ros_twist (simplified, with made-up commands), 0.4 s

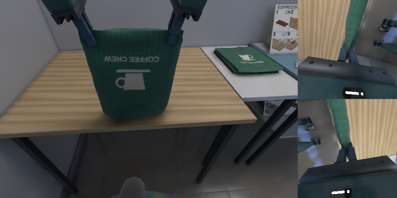R 503 -100 328, 24 18 -95, 97 2 25, 8. L 504 104 328, 24 -19 -95, -97 1 -24, 8. Base. Head -5 42. Camera 113 -8 464, 74 -7 -67, -9 -100 0

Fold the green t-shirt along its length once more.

right_twist: {linear: {x: 0.011, y: 0.000, z: 0.074}, angular: {x: 0.01, y: 0.10, z: 0.00}}
right_gripper: {position: 0.005}
left_twist: {linear: {x: 0.012, y: 0.001, z: 0.075}, angular: {x: 0.00, y: 0.09, z: 0.00}}
left_gripper: {position: 0.005}
cmd_vel: {linear: {x: 0.000, y: 0.000}, angular: {z: 0.000}}
head: {pan: 0.00, tilt: 0.00}
